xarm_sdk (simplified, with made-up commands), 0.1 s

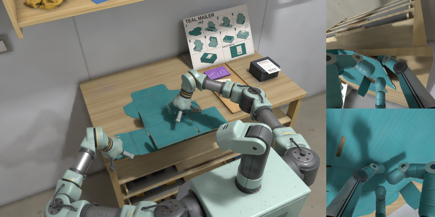R 631 -58 15, 1 35 -94, -1 94 35, 10, tips 0 1 146, 17 10 108, -16 9 108. L 524 241 24, 19 -41 -89, -14 89 -44, 10, tips 0 0 147, 17 -10 109, -16 -10 108. Base. Camera -318 356 1061, 69 -26 -68, -39 -92 -5
right.set_servo_cartesian([630.8, -58.0, 14.7, 159.4, 0.6, -179.7])
right.set_gripper_position(59)
right.move_thumb(0.0, 0.6, 145.6)
right.move_index(16.8, 9.9, 108.3)
right.move_middle(-16.3, 9.4, 107.9)
left.set_servo_cartesian([524.3, 241.0, 24.2, -154.0, 6.4, -167.6])
left.set_gripper_position(58)
left.move_thumb(0.0, -0.2, 146.7)
left.move_index(16.9, -9.7, 108.6)
left.move_middle(-16.3, -9.7, 108.4)
base.move(0.0, 0.0, 0.0)

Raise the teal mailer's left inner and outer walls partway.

right.set_servo_cartesian([629.5, -60.1, 2.8, 160.1, 0.1, -179.7])
right.set_gripper_position(152)
right.move_thumb(0.0, -23.7, 155.1)
right.move_index(16.1, 9.9, 108.9)
right.move_middle(-15.7, 9.0, 108.5)
left.set_servo_cartesian([542.9, 218.2, 76.1, -160.7, 8.2, -172.5])
left.set_gripper_position(62)
left.move_thumb(0.0, -0.6, 146.5)
left.move_index(17.0, -9.7, 108.5)
left.move_middle(-16.3, -9.8, 108.3)
base.move(0.0, 0.1, 0.0)
